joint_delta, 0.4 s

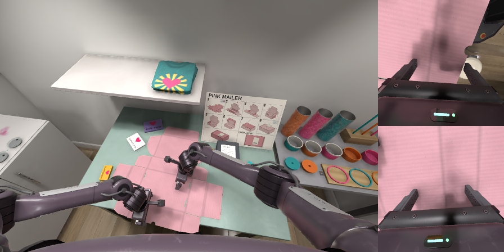R joints 41 3 -77 50 -49 -31 35, 441 55 17, 4 20 -98, 98 -20 0, 110. L joints 31 49 -87 97 -42 -40 23, 285 200 13, 4 0 -100, -100 9 -4, 110. Torso joints 930. Base. Camera 129 3 835, 62 1 -78, 2 -100 0

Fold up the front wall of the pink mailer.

R497484494462515515481501 L506487507481487509500500 T499 B500500500
